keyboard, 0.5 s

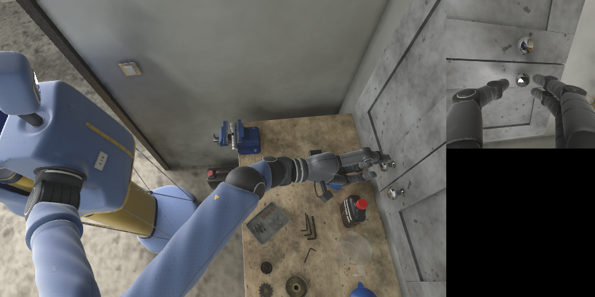R 292 661 262, 98 15 9, -15 99 -2, 44, tips 0 -34 177, 15 33 178, -15 33 178. Camera 1341, -12 89 45, 99 13 0

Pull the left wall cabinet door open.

> d23 f3 w3 x1
